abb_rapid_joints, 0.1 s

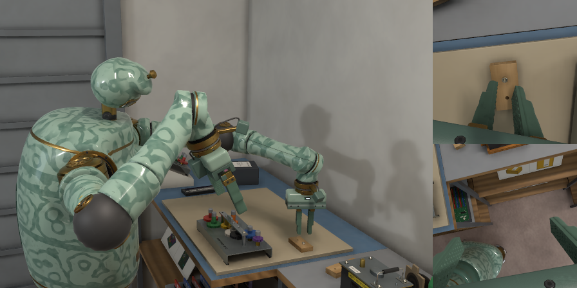R joints 112 75 -62 131 146 -122 81, 399 -293 316, 39 14 -91, 34 -94 0, 110. L joints 100 8 -100 49 126 -99 -19, 636 96 74, 0 0 -100, -100 -1 0, 20. Torso joints 269. Base. Camera 363 -1293 680, 1 97 -24, 100 -1 0
T_ROB_R: MoveAbsJ [112.3,74.8,-61.6,130.8,146.0,-122.1,81.2], vmax, fine, tool0;
T_ROB_R: g_MoveTo 110.0;
T_ROB_L: MoveAbsJ [99.6,8.2,-99.5,48.6,126.0,-98.7,-19.2], vmax, fine, tool0;
T_ROB_L: g_MoveTo 20.0;
Set_torso [269.3];
Set_base [0.0,0.0,0.0];

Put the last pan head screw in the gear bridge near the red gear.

T_ROB_L: MoveAbsJ [99.4,8.0,-99.7,48.1,125.9,-98.4,-18.1], vmax, fine, tool0;
Set_base [0.1,0.0,0.0];
